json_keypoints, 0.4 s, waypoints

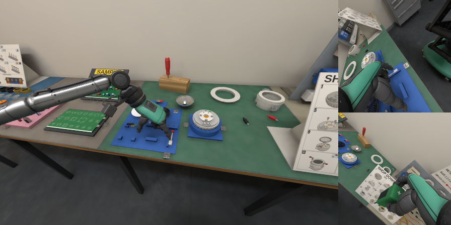R 405 -477 1195, 0 2 -100, 98 18 0, 37, tips 15 18 125, 24 70 125, 6 70 126, -10 43 56, -22 42 51. L 472 140 842, 0 13 -99, 0 99 13, 72, tips 15 12 123, 15 -105 124, 6 -44 74, -10 -40 65, -21 -39 59. Base. Head 11 27. Camera 199 16 1197, 73 16 -66, 18 -98 -5
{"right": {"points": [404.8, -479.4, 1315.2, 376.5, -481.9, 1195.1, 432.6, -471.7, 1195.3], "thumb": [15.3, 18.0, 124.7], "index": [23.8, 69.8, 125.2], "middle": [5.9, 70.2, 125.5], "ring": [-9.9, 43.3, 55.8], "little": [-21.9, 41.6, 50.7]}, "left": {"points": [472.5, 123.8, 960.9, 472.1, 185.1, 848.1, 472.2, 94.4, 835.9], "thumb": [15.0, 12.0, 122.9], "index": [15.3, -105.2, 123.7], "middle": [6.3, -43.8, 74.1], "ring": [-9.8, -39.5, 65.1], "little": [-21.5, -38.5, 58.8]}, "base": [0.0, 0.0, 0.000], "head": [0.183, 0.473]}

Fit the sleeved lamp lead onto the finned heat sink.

{"right": {"points": [404.6, -479.3, 1316.3, 383.4, -480.4, 1196.2, 425.2, -472.8, 1196.3], "thumb": [16.5, 35.9, 121.6], "index": [22.4, 61.8, 123.6], "middle": [5.3, 61.8, 122.7], "ring": [-10.0, 43.5, 55.6], "little": [-21.5, 41.2, 51.3]}, "left": {"points": [482.0, 117.0, 967.8, 482.0, 167.7, 852.9, 482.1, 94.2, 844.3], "thumb": [15.0, 0.5, 124.9], "index": [15.3, -89.2, 123.7], "middle": [6.2, -43.3, 73.7], "ring": [-9.8, -39.6, 65.2], "little": [-21.6, -39.1, 59.5]}, "head": [0.182, 0.474]}
